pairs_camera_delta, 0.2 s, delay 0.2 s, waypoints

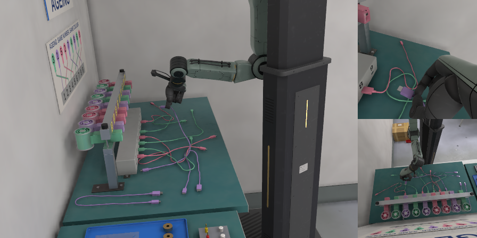R -47 -50 1776, -23 90 37, 21 -33 92, 0, tips 22 46 129, 25 63 131, 8 54 76, -14 52 67. Base. Camera 713, -7 -92 -38

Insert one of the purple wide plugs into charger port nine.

position x=-1 y=-53 z=+76 rotation rx=+3.2 ry=+11.0 rz=+4.9 thumb thumb_x=+1 thumb_y=+9 thumb_z=-5 index index_x=+2 index_y=-8 index_z=-5 middle middle_x=+0 middle_y=+0 middle_z=+0 ring ring_x=+0 ring_y=-1 ring_z=+1 | base forward=+1 left=+0 turn_left=+0.0
